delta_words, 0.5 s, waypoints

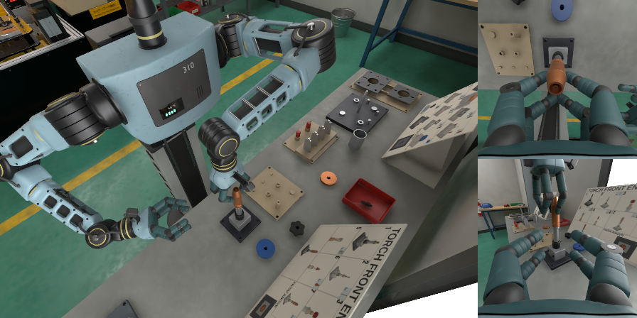R -192 628 287, 98 0 21, 21 0 -98, 40, tips 19 -28 131, 19 28 131, -19 28 131, -19 -28 131. L -57 593 341, 3 100 0, -72 2 -70, 17, tips 19 16 130, 19 -18 131, -19 -5 126, -19 5 126. Base. Camera 782, -5 79 61, 100 6 0

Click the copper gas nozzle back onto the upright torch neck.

R right 0 open 1i500500500m500501500r500499500 L up 1 tipaway 0 open 5t500504500i500497500m500497500r500504500 B500500500
